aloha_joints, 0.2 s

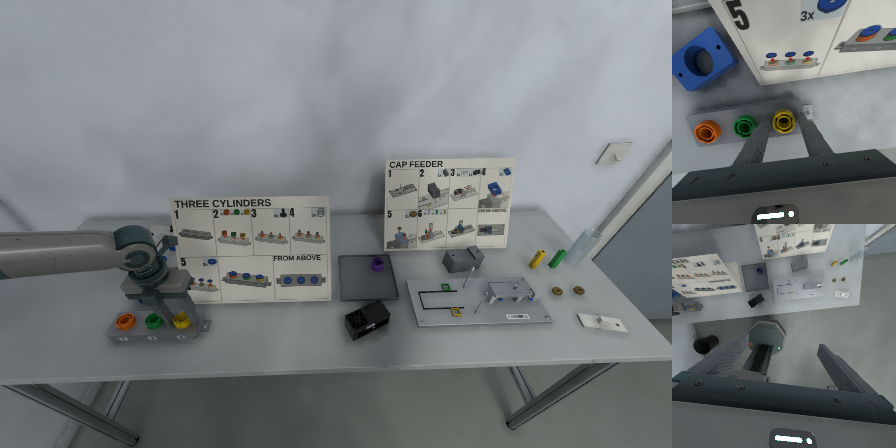R joints 145 29 -100 79 -45 115 -124, 488 -187 705, 0 0 -100, 0 -100 0, 128. L joints 89 80 -120 116 75 -63 55, 424 488 45, 0 0 -100, 25 -97 0, 52. Torso joints 830. Base. Camera 137 20 703, 73 16 -66, 22 -98 0
[1.550, 1.388, -2.087, 2.032, 1.307, -1.095, 0.961, 0.41, 2.530, 0.510, -1.748, 1.379, -0.778, 2.007, -2.166, 1.00, 0.830, 0.000, 0.000, 0.000]

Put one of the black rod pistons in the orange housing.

[1.564, 1.397, -2.079, 2.042, 1.317, -1.115, 0.957, 0.41, 2.530, 0.511, -1.748, 1.380, -0.778, 2.007, -2.166, 1.00, 0.830, 0.000, 0.000, 0.000]
